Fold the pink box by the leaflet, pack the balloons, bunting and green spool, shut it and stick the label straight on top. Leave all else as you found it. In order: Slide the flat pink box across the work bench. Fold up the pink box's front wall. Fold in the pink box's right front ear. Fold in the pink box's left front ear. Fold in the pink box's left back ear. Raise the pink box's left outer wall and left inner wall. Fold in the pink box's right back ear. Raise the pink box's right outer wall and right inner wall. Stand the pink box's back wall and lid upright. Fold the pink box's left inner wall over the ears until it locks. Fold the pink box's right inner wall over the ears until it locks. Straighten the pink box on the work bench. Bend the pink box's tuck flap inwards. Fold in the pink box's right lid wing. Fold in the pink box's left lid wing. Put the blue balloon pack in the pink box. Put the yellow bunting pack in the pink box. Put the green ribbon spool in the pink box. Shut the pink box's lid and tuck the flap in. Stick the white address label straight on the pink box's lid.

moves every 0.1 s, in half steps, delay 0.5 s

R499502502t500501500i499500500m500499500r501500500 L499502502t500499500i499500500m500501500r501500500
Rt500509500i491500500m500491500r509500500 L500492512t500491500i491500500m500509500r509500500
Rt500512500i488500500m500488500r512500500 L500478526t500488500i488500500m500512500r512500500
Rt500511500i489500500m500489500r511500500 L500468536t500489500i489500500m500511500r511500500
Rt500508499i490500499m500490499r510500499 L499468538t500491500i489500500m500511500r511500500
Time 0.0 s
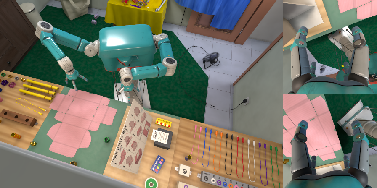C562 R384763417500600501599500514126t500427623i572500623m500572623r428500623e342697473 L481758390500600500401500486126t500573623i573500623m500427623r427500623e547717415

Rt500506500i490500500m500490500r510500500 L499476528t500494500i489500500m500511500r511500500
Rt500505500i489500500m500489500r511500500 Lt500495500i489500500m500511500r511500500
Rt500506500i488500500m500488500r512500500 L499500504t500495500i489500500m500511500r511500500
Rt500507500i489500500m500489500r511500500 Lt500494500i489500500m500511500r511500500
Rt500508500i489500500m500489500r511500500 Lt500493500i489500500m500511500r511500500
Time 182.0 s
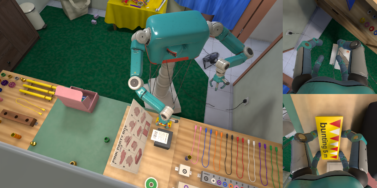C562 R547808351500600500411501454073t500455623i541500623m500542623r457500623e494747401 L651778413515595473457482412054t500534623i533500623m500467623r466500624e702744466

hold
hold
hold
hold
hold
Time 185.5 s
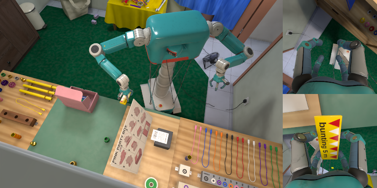C562 R472795401504600492465509593071t500455623i538500623m500540623r458500623e424730459 L651778414515595474457482412054t500534623i533500623m500467623r466500624e702744466

R419480514498556499500m497486497r516499497
R419478514498554499500i489499498m497486497r516499497
R419476514498554499500i489499498m496486497r516499497
R421478515499554497500i489499498m496486497r516499497
R417480513499550497500i489499498m496486497r516499497
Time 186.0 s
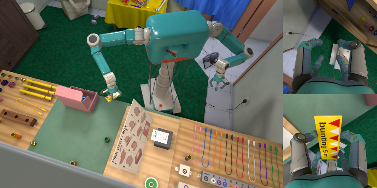C562 R449791402502599490516510598071t500455623i538500623m500540623r458500623e421720471 L651778414515595474457482412054t500534623i533500623m500467623r466500624e702744466

R414484508498544499500i489499498m496486497r516499497
R407492503498538499500i489499498m496486497r516499497
R402498500498532499500i489499498m496486497r516499497
R396506494500524500500i489499498m496486497r516499497
R393512487500516500500t500508499i489499498m496486497r516499497
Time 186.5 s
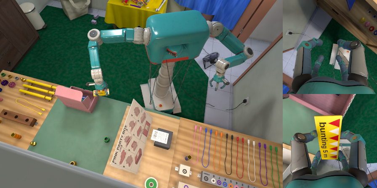C562 R427785405499599488563510577071t500455623i538500623m500540623r458500623e421720482 L651778414515595473457482412054t500534623i533500623m500467623r466500624e702744466

R388514484500512500500i489499498m496486497r516499497
R394516486500510500500i489499498m496486497r516499497
R433510492500506500500i489499498m496486497r516499497
Ri489499498m496486497r516499497
R497502501i489499498m496486497r516499497
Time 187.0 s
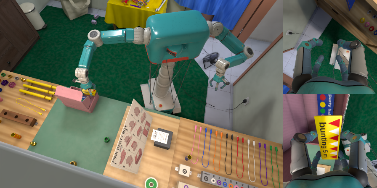C562 R401783404497599488583509555071t500455623i538500623m500540623r458500623e421721481 L651778414515595473457482412054t500534623i533500623m500467623r466500624e702744466

Ri489499498m496486497r516499497
R500502500i489499498m496486497r515499497
R501506503i489499498m496486497r515499497
R501526503i489499498m496486497r515499497
R499550504i489499498m496486497r515499497
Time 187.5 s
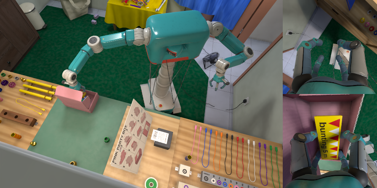C562 R383785400497599489586508550070t500456623i538500623m500540623r458500623e421723469 L651778414515595473457482412054t500534623i533500623m500467623r466500624e702744466

R499562504i490499498m496486497r515499497
R501560503500502500500i490499498m496486497r515499497
R501554503i490499498m496486497r515499497
R500548500i490499498m496486497r515499497
R500542500i490499498m495486497r515499497
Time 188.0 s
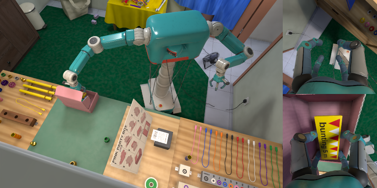C562 R383789401497599488586509550070t500456623i538500623m500540623r458500623e422724469 L651778414515595473457482412054t500534623i533500623m500467623r466500624e702744466

R500530500t500506500i492499499m497489499r512499499
R502518501t500502500i497500500m499496500r504500500
R500506500t500499500i501500500m500501500r499500500
Rt500498500i502500500m500502500r498500500
Rt500497500i503500500m500503500r497500500
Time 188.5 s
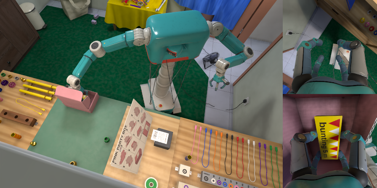C562 R383804401497599488587508549070t500456623i539500623m500540623r458500623e424733466 L651778414515595473457482412054t500534623i533500623m500467623r466500624e702744466

Rt500496500i504500500m500504500r496500500
Rt500490500i515500500m500513500r489500500
Ri513500500r491500500
Rt500496500i509500500m500508500r494500500
hold
Rt500502500
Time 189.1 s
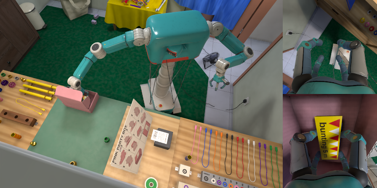C562 R383807401497599488587509549075t500453623i541500623m500542623r455500623e424735465 L651778414515595473457482412054t500534623i533500623m500467623r466500624e702744466

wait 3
R499498502
R499476502e496490509
R501450503
R501432506
R503426509t500495500i505500500m500505500r495500500
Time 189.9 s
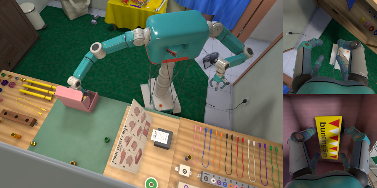C562 R383806401497599488587509549094t500446623i553500623m500554623r446500623e424735465 L651778414515595473457482412054t500534623i533500623m500467623r466500624e702744466

R510424521501506498500t500493500i507500500m500507500r493500500
R519422536501514498500e492448557
R528424549501522498500e496454569
R530424553501526498500e500462569
R526420541502528497500
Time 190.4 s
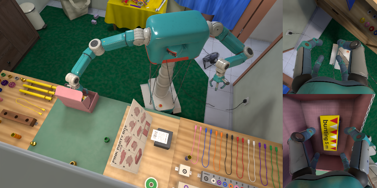C562 R383795401497599488587509549094t500446623i554500623m500554623r446500623e423730468 L651778414515595473457482412054t500534623i533500623m500467623r466500624e702744466

R520414525502528497500e502480530
R511410502504528498500e499488497
R503406488504528498500
R501398477502526497500
R499400476503526495500
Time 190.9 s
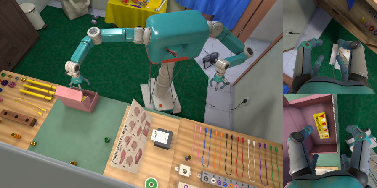C562 R389774413496599490594507534107t500440623i560500624m500560623r440500624e421717483 L651778414516595473457482412054t500534623i533500623m500467623r466500624e702744466

R500400474502528497500
R499408476502526497500
R500444486501516498500
R501482496
hold
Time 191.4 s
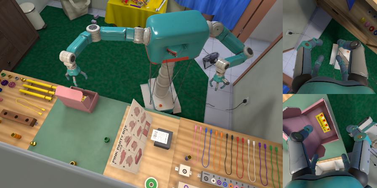C562 R391747412497600494600504509107t500440623i560500624m500560623r440500624e420710482 L651778414515595473457482412054t500534623i533500623m500467623r466500624e702744466

hold
hold
hold
hold
R499504502
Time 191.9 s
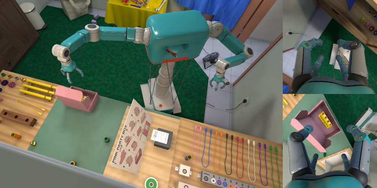C562 R391731408498600496600502493107t500440623i560500624m500560623r440500624e421701473 L651778414515595473457482412054t500534623i533500623m500467623r466500624e702744466

hold
hold
hold
B501500502
B504500509
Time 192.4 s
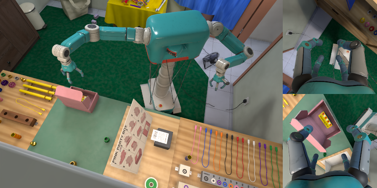C562 R391731408497600496600502494107t500440623i560500624m500560623r440500624e421701473 L651778414515595473457482412054t500534623i533500623m500467623r466500624e702744466

B508500519
R502502497 B511500532
R502502497 L502502501 B515501544
B519502554
R502502497 B523502563
B526503570
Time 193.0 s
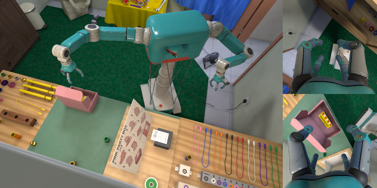C562 R391732407497600495600502494107t500440623i560500624m500560623r440500624e421701472 L652778413516595473457482412054t500534623i533500623m500467623r466500624e702744466

R502502497 L500504500 B529504576
L502504501 B531506580
B532507579
B534509577
B535510570
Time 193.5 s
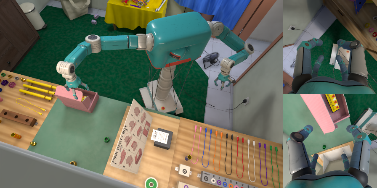C562 R407732374498600495600502508107t500440623i560500624m500560623r440500624e427701443 L664778417519595476469482406054t500534623i533500623m500467623r466500624e706744476

B535512562
B533513559
B532515557
R499502502 B530516553
B528517550
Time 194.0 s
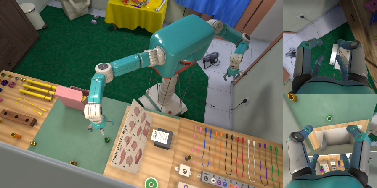C562 R455732313500600495592502538107t500440623i560500624m500560623r440500624e453701385 L686778434526595483500482402054t500534623i533500623m500467623r466500624e708744504

L500502500 B525519545
R496502502 B522520536
B519521528
B515523520
B511524511
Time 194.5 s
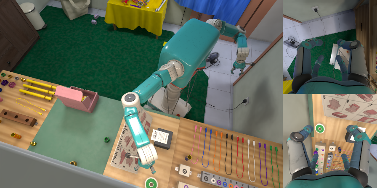C562 R516732270501600495578502563107t500440623i560500624m500560623r440500624e494701338 L703778452529595491528482406054t500534623i533500623m500467623r466500624e704744525

R496500502 L498502499 B506525502
R494500501 B502526492
hold
R494502501
hold
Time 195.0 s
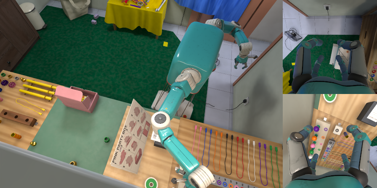C562 R566732251502600495563502577107t500440623i560500624m500560623r440500624e530701313 L712778466530595497547482413054t500534623i533500623m500467623r466500624e698744538

hold
hold
R468534498500508500500 B500500500
R433566497502516501500
R420582495504518501500
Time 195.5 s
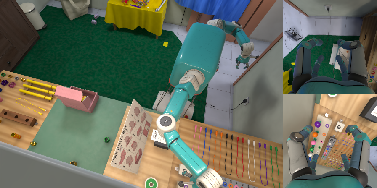C562 R569732249502600495563502578107t500440623i560500624m500560623r440500624e533701312 L714778465531595497547482414054t500534623i533500623m500467623r466500624e700744537

R422578494503518499500 L495500504
R426576497500518500500 L496500507
R424578496502518501500
R422578494502518501500
R421578496502518501500
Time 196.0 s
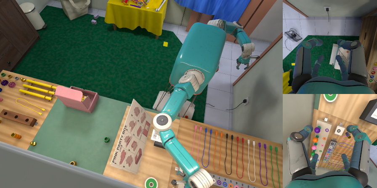C562 R561739249501600496568502573107t500440623i560500624m500560623r440500624e529705314 L716778464530595497546482413054t500534623i533500623m500467623r466500624e702744536

R422578499502518501500 L498502499
R429578499502516501500
R443576499502512501500 L501502496
R455576499502510501500 L501502498
R471576500
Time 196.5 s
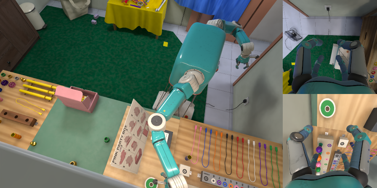C562 R542760246501600498579500562107t500440623i560500624m500560623r440500624e523713318 L714778466531595497547482414054t500534623i533500623m500467623r466500624e700744538

R486576500500504500500
R496574499
R499570502
R499544502
hold
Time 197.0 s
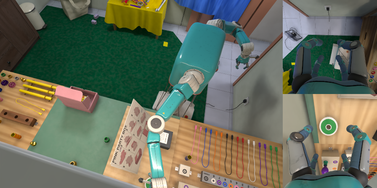C562 R525780246500600500586500551107t500440623i560500624m500560623r440500624e524722318 L714778465531595497547482414054t500534623i533500623m500467623r466500624e700744537

hold
hold
hold
hold
R500500500
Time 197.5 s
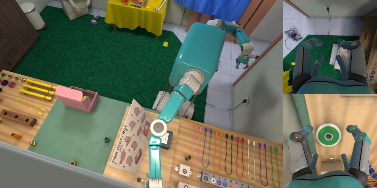C562 R523798246500600500587500549107t500440623i560500624m500560623r440500624e528731317 L714778465531595497547482414054t500534623i533500623m500467623r466500624e700744537

hold
hold
hold
R501522498
R502542494
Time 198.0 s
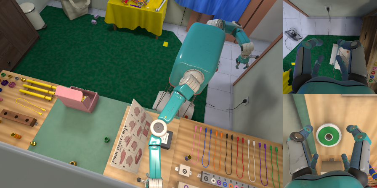C562 R523797246500600500587500549107t500440623i560500624m500560623r440500624e528731317 L714778465531595497547482414054t500534623i533500623m500467623r466500624e700744537

R502548494
R501542496
R500536500
R500530500
R500518500
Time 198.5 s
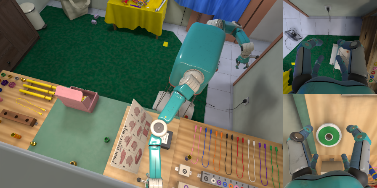C562 R523799245500600500587500549107t500440623i560500624m500560623r440500624e529731316 L714778466531595497547482414054t500534623i533500623m500467623r466500624e700744537

R500506500
hold
Rt500507500i497500500m500497500r503500500
Rt500515500i489500500m500489500r511500500
Rm500489500
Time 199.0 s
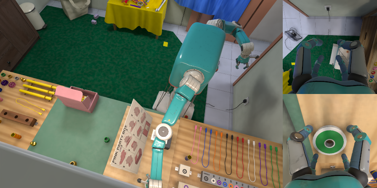C562 R524809244500600500587500549107t500440623i560500624m500560623r440500624e536737313 L714778466531595497547482414054t500534623i533500623m500467623r466500624e700744537

Rt500508500i489500500m500489500r511500500
Rt500493500i499500500m500499500r501500500
Rt500497500i495500500m500494500r505500500
Rt500502500i489500499m500489499r510500499
Rt500507500i487500499m500487499r513500499
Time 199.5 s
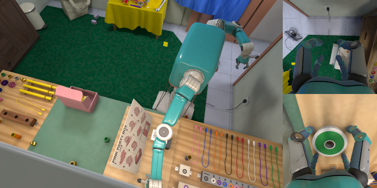C562 R524809244500600500587500549098t500446623i557500624m500557623r443500624e537737313 L714778465531595497547482414054t500534623i533500623m500467623r466500624e700744537

Rt500508500i484500498m500485498r515500498
Rt500511499
hold
hold
Rm500486498
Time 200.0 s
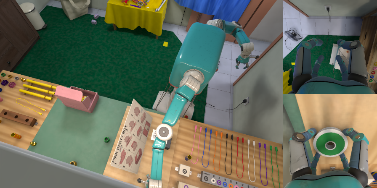C562 R524809244500600500587500549084t500450623i547500623m500547623r454500623e537737313 L714778466531595497547482414054t500534623i533500623m500467623r466500624e700744537

hold
hold
hold
hold
hold
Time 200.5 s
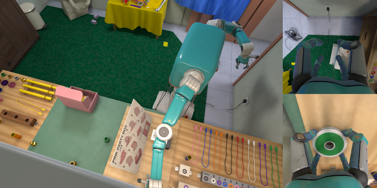C562 R524809244500600500587500549080t500452623i546500623m500545623r455500623e537737313 L714778465531595497547482414054t500534623i533500623m500467623r466500624e700744537

R500482500
R502460501
R507442507e454474523
R519436515500498500500e447470530
R550432523500494500500e444466538
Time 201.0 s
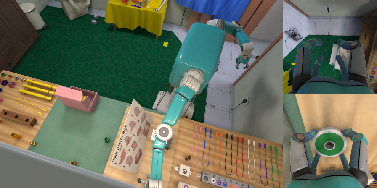C562 R524809244500600500587500549080t500452623i546500623m500545623r455500623e537737313 L714778466531595497547482414054t500534623i533500623m500467623r466500624e700744537

R577434532498492499500
R594440535498490499500
R601446535498486499500
R608458532498484499500
R611474532500482500500
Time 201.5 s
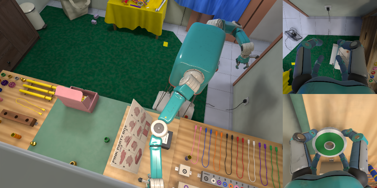C562 R526798246500600500587500550080t500452623i546500623m500545623r455500623e527732318 L714778465531595497547482414054t500534623i533500623m500467623r466500624e700744537

R617488526501478498500
R620500521499476497500
R620506521497476498500
R620506521497474498500e545504465
R623506521499474497500e554506461
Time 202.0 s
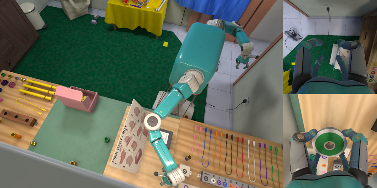C562 R550783256500600498581501559080t500452623i546500623m500545623r455500623e519724323 L714778466531595497547482414054t500534623i533500623m500467623r466500624e700744537

R623506523499474497500e563506458
R621504527498474499500
R619502530497474498500
R617500534498474496500
R617498536499474497500e577532474
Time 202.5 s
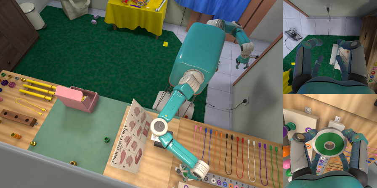C562 R582781263501600497566502575080t500452623i546500623m500545623r455500623e528723315 L714778466531595497547482414054t500534623i533500623m500467623r466500624e700744537

R617496541498474499500e584538478
R615492544498474499500e588538483
R611488549499474497500
R607484551499474497500
R600474551498476496500
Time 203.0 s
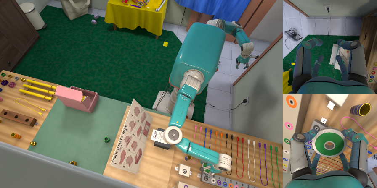C562 R615781271503600495546503589080t500452623i546500623m500545623r455500623e546725305 L714778466531595497547482414054t500534623i533500623m500467623r466500624e700744537

R590462549497476498500
R580448550498474499500e577484496
R572436547499474497500e569462493
R560422544499474497500e557440490
R548410543497474498500e550422490
